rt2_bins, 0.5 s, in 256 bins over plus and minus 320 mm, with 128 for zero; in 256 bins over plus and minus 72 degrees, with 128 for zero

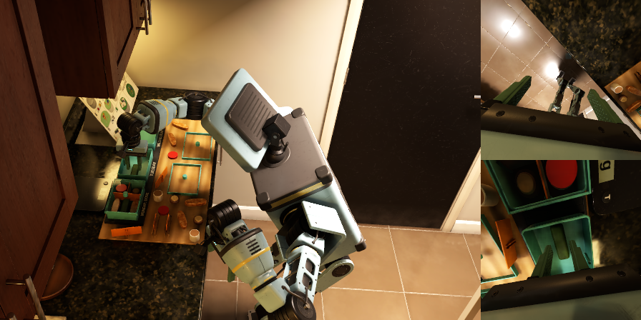R 590 -284 58, 1 1 -100, 98 -21 1, 33. L 343 318 208, 0 0 -100, 35 -94 0, 110. Base. Camera 518 1207 1446, -17 -72 -67, -98 18 6

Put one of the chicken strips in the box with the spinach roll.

0 115 138 140 128 128 131 133 128 128 128 128 128 128 0 128 128 128
